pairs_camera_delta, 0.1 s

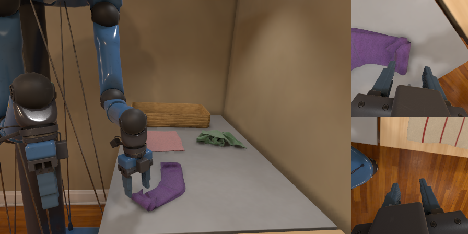R -263 169 510, 10 99 11, 42 6 -90, 40. L -120 222 759, 0 94 33, -73 23 -65, 55. Base. Camera 1306, 6 -96 -28

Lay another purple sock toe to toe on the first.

R: position x=-1 y=+0 z=-1 rotation rx=+0.1 ry=+0.0 rz=+0.0 | L: position x=-5 y=+15 z=+2 rotation rx=+0.5 ry=+0.1 rz=-0.2 grip=-11 | base forward=+0 left=+0 turn_left=+0.0
